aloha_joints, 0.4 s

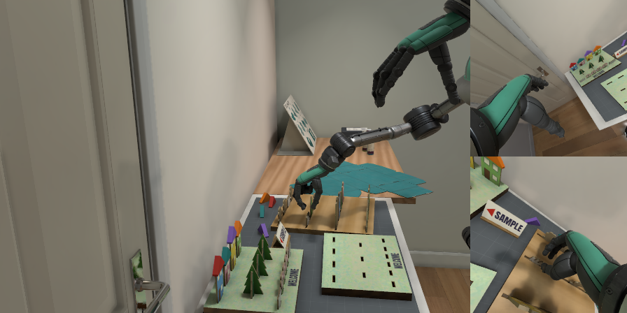R joints 42 35 -57 88 23 -65 54, 557 -164 87, -1 -1 -100, 100 -9 -1, 15, tips 15 32 124, 24 62 126, 6 62 125, -10 40 66, -21 39 59. L joints -4 79 51 116 86 -102 18, 348 430 506, 0 0 -100, -100 -1 0, 96, tips 15 12 123, 21 -106 124, 4 -106 125, -13 -107 122, -28 -104 102. Torso joints 387. Base. Camera 485 1252 621, 20 -95 -25, -98 -20 -4
[-0.063, 1.386, 0.897, 2.017, 1.508, -1.776, 0.309, 1.00, 0.015, 0.012, 0.123, 0.021, -0.106, 0.124, 0.004, -0.106, 0.125, -0.013, -0.107, 0.122, -0.028, -0.104, 0.102, 0.738, 0.613, -1.001, 1.532, 0.405, -1.133, 0.945, 0.16, 0.015, 0.032, 0.124, 0.024, 0.062, 0.126, 0.006, 0.062, 0.125, -0.010, 0.040, 0.066, -0.021, 0.039, 0.059, 0.387, 0.000, 0.000, 0.000]

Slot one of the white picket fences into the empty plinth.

[-0.063, 1.386, 0.897, 2.016, 1.508, -1.776, 0.308, 1.00, 0.015, 0.012, 0.123, 0.021, -0.106, 0.124, 0.004, -0.106, 0.125, -0.013, -0.107, 0.122, -0.028, -0.104, 0.102, 0.732, 0.606, -1.003, 1.512, 0.393, -1.108, 0.947, 0.16, 0.015, 0.031, 0.125, 0.024, 0.062, 0.126, 0.006, 0.062, 0.125, -0.010, 0.040, 0.066, -0.021, 0.039, 0.059, 0.387, 0.000, 0.000, 0.000]
